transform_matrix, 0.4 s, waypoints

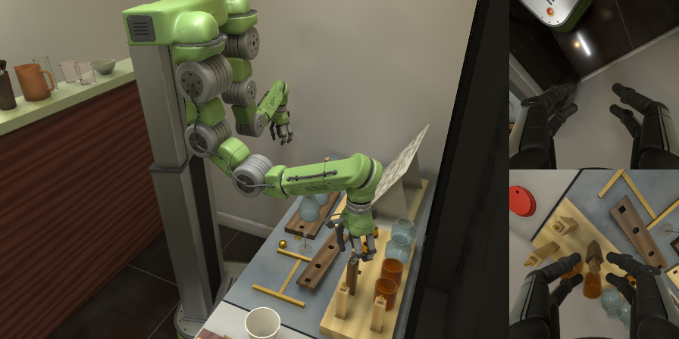R 483 -325 155, 0 1 -100, -47 88 1, 36, tips 19 -26 146, 18 26 147, -18 26 147, -18 -26 147. L 169 528 61, 0 0 -100, -68 74 0, 51, tips 19 34 146, 18 -34 146, -18 -34 146, -18 33 146. Base. Camera 410 -1109 878, -20 84 -51, 98 19 -6
right matrix: -0.881 -0.473 -0.003 0.483 -0.473 0.881 0.005 -0.325 0.000 0.006 -1.000 0.155; gripper: 0.036; thumb: 0.019 -0.026 0.146; index: 0.018 0.026 0.147; middle: -0.018 0.026 0.147; ring: -0.018 -0.026 0.147
left matrix: -0.737 -0.676 0.002 0.169 -0.676 0.737 0.001 0.528 -0.002 0.000 -1.000 0.061; gripper: 0.051; thumb: 0.019 0.034 0.146; index: 0.018 -0.034 0.146; middle: -0.018 -0.034 0.146; ring: -0.018 0.033 0.146
base: 0.000 0.000 0.000

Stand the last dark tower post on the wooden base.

right matrix: -0.881 -0.472 0.001 0.483 -0.472 0.881 0.001 -0.324 -0.001 0.001 -1.000 0.113; middle: -0.018 0.026 0.146
left matrix: -0.737 -0.676 0.002 0.169 -0.676 0.737 0.001 0.528 -0.002 -0.001 -1.000 0.061; thumb: 0.019 0.033 0.146; index: 0.018 -0.033 0.146; ring: -0.018 0.034 0.146
